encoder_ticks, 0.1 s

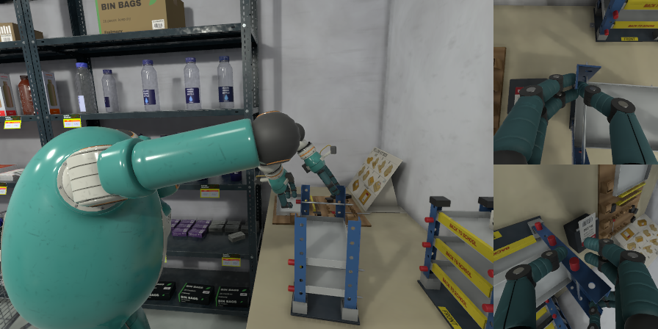R joints 103 50 -91 106 63 -50 43, 551 -13 221, 54 32 -78, 47 65 60, 21, tips 0 -20 145, 12 18 146, -12 19 146. L joints 86 4 -19 48 32 -78 96, 684 -79 254, 49 -32 -81, -54 -84 0, 0, tips 0 8 144, 12 -6 146, -12 -3 145. Torso joints 479. Base. Camera 115 -796 539, 33 92 -21, 94 -35 -3
3223,2619,1015,3258,2767,1481,2543,21,0,-20,145,12,18,146,-12,19,146,3024,2094,1829,2598,2409,1159,3137,0,0,8,144,12,-6,146,-12,-3,145,479,0,0,2048

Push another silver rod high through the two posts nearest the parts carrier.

3224,2619,1015,3259,2767,1481,2543,21,0,-20,145,12,18,146,-12,19,146,3034,2093,1832,2583,2412,1160,3130,0,0,10,144,12,-7,146,-12,-5,145,479,0,0,2048
